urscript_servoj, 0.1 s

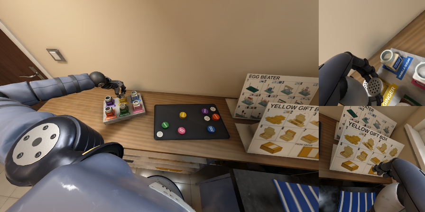R joints 59 105 -33 132 -86 73 -146, 378 -380 370, 0 0 -100, 100 0 0, 96, tips 15 -12 123, 21 106 124, 4 106 125, -13 107 122, -28 104 102. L joints 97 105 -114 113 55 -44 44, 405 539 133, 0 0 -100, -94 -35 0, 30, tips 15 -22 124, 24 -67 125, 6 -66 125, -10 -43 56, -22 -42 51. Torso joints 838. Base. Head 34 50. Camera 114 42 634, 53 35 -77, 55 -83 0
servoj([1.0213, 1.8301, -0.5688, 2.2992, -1.5062, 1.2774, -2.5418]) # right
rq_move(0) # right
set_thumb([0.015, -0.012, 0.123]) # right
set_index([0.021, 0.106, 0.124]) # right
set_middle([0.004, 0.106, 0.125]) # right
set_ring([-0.013, 0.107, 0.122]) # right
set_little([-0.028, 0.104, 0.102]) # right
servoj([1.6920, 1.8336, -1.9930, 1.9783, 0.9675, -0.7752, 0.7703]) # left
rq_move(175) # left
set_thumb([0.015, -0.022, 0.124]) # left
set_index([0.024, -0.067, 0.125]) # left
set_middle([0.006, -0.066, 0.125]) # left
set_ring([-0.010, -0.043, 0.056]) # left
set_little([-0.022, -0.042, 0.051]) # left
set_torso([0.838])
set_base([0.000, 0.000, 0.0000])
set_head([0.5850, 0.8793])

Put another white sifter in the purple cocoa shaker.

servoj([1.0200, 1.8273, -0.5675, 2.2980, -1.5081, 1.2789, -2.5413]) # right
servoj([1.6724, 1.9147, -1.9583, 1.9292, 0.9481, -0.8095, 0.8367]) # left
rq_move(215) # left
set_thumb([0.015, -0.036, 0.121]) # left
set_index([0.023, -0.060, 0.123]) # left
set_middle([0.006, -0.060, 0.123]) # left
set_little([-0.021, -0.041, 0.051]) # left
set_base([0.000, 0.000, 0.0001])
set_head([0.5839, 0.8793])
